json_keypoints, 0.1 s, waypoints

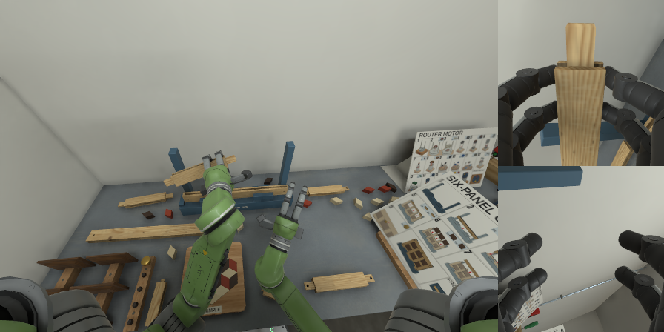R 449 -156 255, 82 -38 43, -39 17 90, 66, tips 18 -41 146, 18 41 146, -18 40 147, -18 -42 147. L 510 98 316, 93 17 -32, -26 -29 -92, 31, tips 18 22 146, 18 -24 146, -18 -24 146, -18 23 145. Base. Head 0 45. Camera 113 0 708, 71 0 -71, 0 -100 0
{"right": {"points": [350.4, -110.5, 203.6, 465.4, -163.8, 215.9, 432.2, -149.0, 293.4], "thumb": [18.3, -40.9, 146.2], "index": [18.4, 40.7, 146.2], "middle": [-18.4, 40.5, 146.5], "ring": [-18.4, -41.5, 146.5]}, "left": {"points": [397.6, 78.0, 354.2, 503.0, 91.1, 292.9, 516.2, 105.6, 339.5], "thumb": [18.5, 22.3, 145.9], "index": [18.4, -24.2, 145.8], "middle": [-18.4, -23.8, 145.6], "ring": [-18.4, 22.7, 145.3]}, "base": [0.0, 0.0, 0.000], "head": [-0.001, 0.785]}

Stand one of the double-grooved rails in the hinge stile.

{"right": {"points": [350.4, -110.2, 203.7, 465.4, -163.8, 215.9, 432.3, -148.6, 293.5], "thumb": [18.3, -40.7, 146.2], "index": [18.4, 41.0, 146.2], "middle": [-18.4, 40.7, 146.6], "ring": [-18.4, -41.3, 146.5]}, "left": {"points": [409.5, 95.5, 330.6, 526.1, 91.8, 297.0, 527.8, 119.9, 319.2], "thumb": [18.4, -2.9, 135.6], "index": [18.4, 12.7, 127.8], "middle": [-18.4, 13.0, 126.8], "ring": [-18.4, -11.8, 128.8]}, "base": [0.1, 0.2, -0.001], "head": [0.011, 0.784]}
